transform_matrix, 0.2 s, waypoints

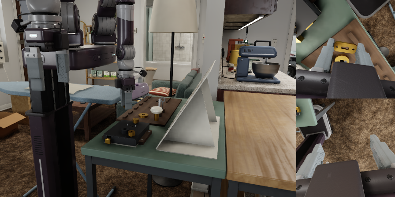R 189 -477 248, 1 1 -100, 0 -100 -1, 94. L 246 -49 73, 0 0 -100, -58 81 0, 45. Base. Camera 532 -983 352, -19 95 -25, 98 20 1
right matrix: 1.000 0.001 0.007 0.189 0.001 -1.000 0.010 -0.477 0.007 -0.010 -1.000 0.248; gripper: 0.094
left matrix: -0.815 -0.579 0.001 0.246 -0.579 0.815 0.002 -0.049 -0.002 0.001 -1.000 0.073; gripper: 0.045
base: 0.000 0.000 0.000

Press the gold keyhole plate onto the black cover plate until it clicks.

right matrix: 1.000 0.001 0.007 0.189 0.001 -1.000 0.011 -0.478 0.007 -0.011 -1.000 0.248
left matrix: -0.527 -0.850 -0.001 0.253 -0.850 0.527 0.004 -0.063 -0.003 0.003 -1.000 0.073; gripper: 0.035
